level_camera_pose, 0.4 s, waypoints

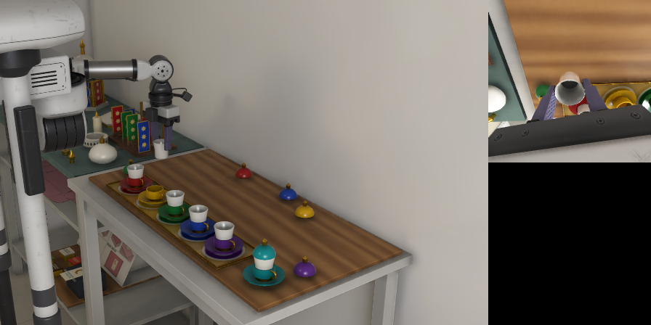R -234 681 1864, -2 100 -2, 73 0 -69, 45. Base. Camera 1555, 0 37 93, 100 -1 0
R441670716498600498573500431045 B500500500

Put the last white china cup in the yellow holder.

R442670678491599490572500431040
